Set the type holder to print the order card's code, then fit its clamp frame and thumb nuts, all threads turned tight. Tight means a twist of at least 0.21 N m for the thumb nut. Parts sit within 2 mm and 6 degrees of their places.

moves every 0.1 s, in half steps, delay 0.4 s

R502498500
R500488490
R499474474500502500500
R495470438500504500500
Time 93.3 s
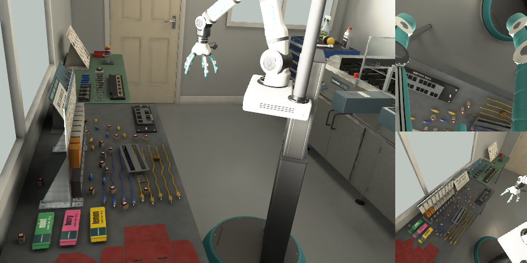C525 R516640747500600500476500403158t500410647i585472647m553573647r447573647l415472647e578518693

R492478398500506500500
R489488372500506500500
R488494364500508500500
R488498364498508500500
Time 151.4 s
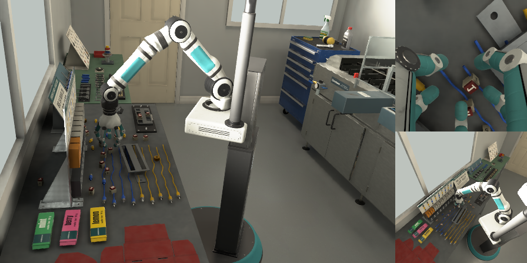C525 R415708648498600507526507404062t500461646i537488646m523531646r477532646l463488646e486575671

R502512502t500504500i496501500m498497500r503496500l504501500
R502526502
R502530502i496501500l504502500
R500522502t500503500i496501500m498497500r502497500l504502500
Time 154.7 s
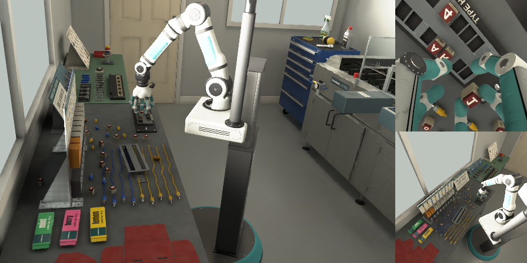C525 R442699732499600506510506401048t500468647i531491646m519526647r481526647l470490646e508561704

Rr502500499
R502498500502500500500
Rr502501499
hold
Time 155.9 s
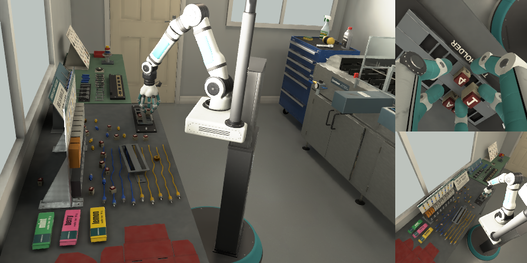C525 R448704750499600507508507401048t500468647i531491646m519525647r481526647l470490646e505564712

R502510500
R502506500m497499499
R502504500
hold
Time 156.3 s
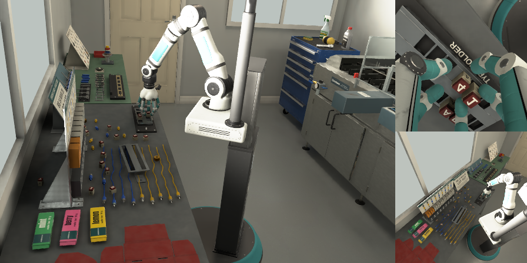C525 R448709750500600507510507401048t500468647i531491646m519526646r481526647l470490646e503566714

Rm498500500
hold
hold
R503500504t500496500i503498500m501504501r501503500l497499500
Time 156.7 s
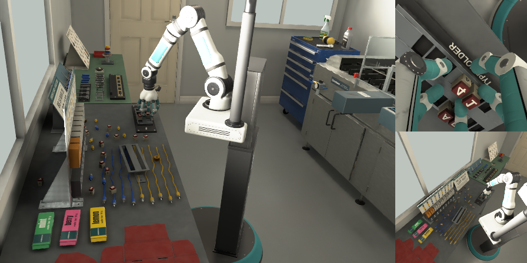C525 R448710750499600507510507401047t500468647i531491646m518525646r481526647l470490646e501566715

R503500506t500493500i506497500m504508501r498507500l493498500
Rm505509500r498507499
R503498504m504505500r498506499
Rm502501500
R500494502i501500500r498500500
R500490500
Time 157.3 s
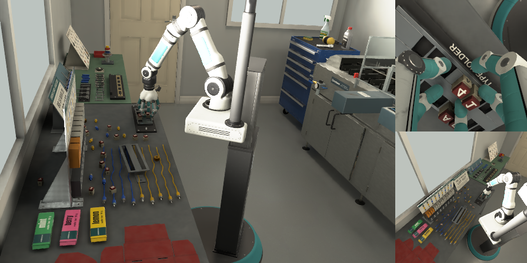C525 R448711751499600507510507401053t500465647i533489646m519528647r480528647l468489646e501567715

R502486500
R503474495
R503460483502498502500
R504454442508492501500
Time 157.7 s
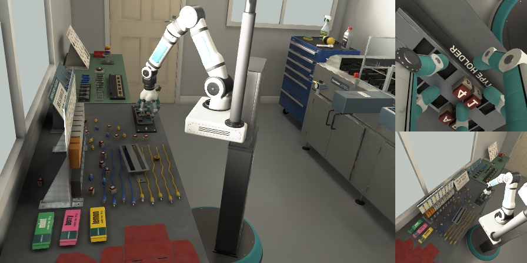C525 R448710751500600507510507401063t500461647i536488646m523532647r478533646l463488647e501567715

R504458400514486501500
R506474371517482503500
R506492361517480503500
R508500360517480505500
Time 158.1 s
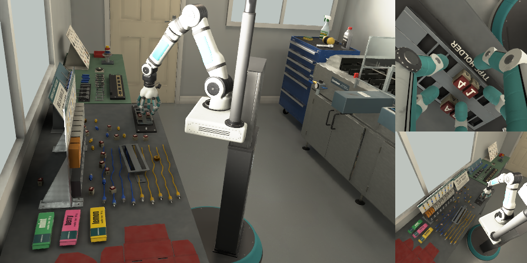C525 R448705749499600508510508401063t500461647i537488646m523532647r477532646l463488647e505564712

R506502365517482505500
R507506369515482505500
R507514371515482505500
R508526395511486504500
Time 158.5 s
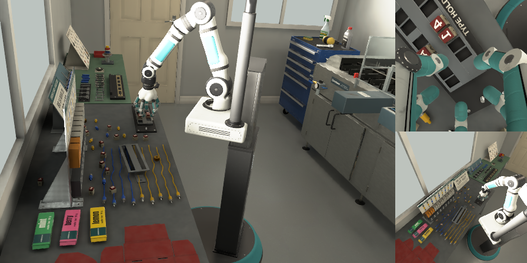C525 R449699724496598520522520405063t500461647i537488646m523532647r477532646l463488647e514558698

R504538432507490503500
R503530469502496502500
R503514491
R502502500
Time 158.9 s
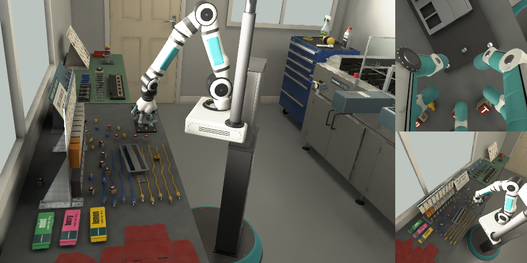C525 R449700699489595530532532411063t500461647i537488646m523532647r477532646l463488647e514558687

hold
Rt500501500m500499500l501500500
R505508503t500504500i497501500m498496500r502498500l504501500
R509524505t500505500i496501500m497496500r502497500l505501500
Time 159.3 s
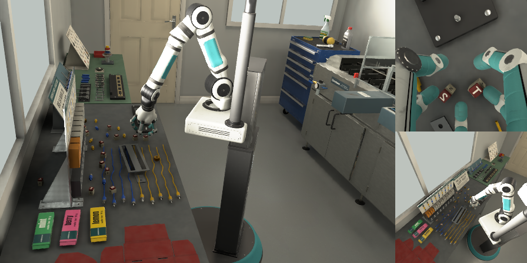C525 R450706686485593535537538415063t500461647i537488646m523532647r477532646l463488647e509561681

R509530505t500505500m497496500l505502500
R505526503t500504500i496501500m497496500r502497500l504502500
R502516502i497501500r502497500l503501500
Ri497501500
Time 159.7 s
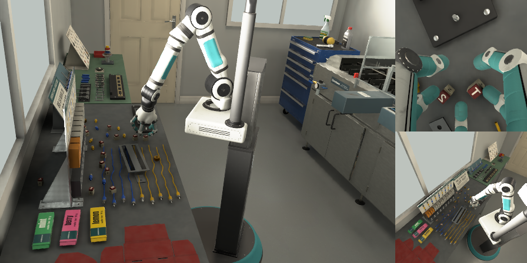C525 R450708686485593534537537415059t500463647i536488646m522530647r477531646l465488647e508561681

Ri500501500r500500501
Ri499501500r502498500
Rr502498500
hold
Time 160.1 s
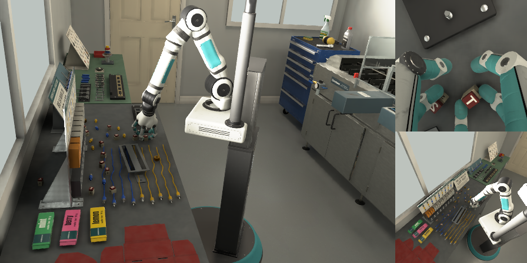C525 R451713686486593534537537415050t500468647i532489646m519526647r480528646l469490647e503563679

hold
Rr501499500
R502484502
R502464502
